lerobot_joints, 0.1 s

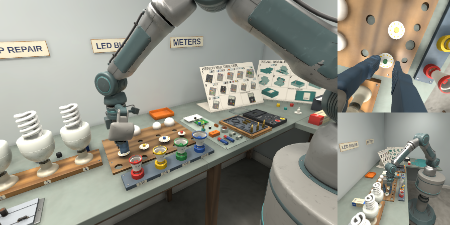R joints -41 45 86 0 49 -49, 500 414 44, 0 0 -100, -100 -1 0, 34. Torso joints 136. Base. Camera -42 502 385, 82 -43 -37, -48 -87 -6
{"j1.pos": -41.3, "j2.pos": 45.2, "j3.pos": 85.9, "j4.pos": 0.1, "j5.pos": 48.9, "j6.pos": -49.4, "grip.pos": 37, "t1.pos": 136.1, "forward.pos": 0.0, "left.pos": 0.0, "turn_left.pos": 0.0}

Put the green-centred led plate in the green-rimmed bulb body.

{"j1.pos": -41.3, "j2.pos": 45.6, "j3.pos": 86.0, "j4.pos": 0.1, "j5.pos": 48.5, "j6.pos": -49.4, "grip.pos": 37, "t1.pos": 136.1, "forward.pos": 0.0, "left.pos": 0.0, "turn_left.pos": 0.0}
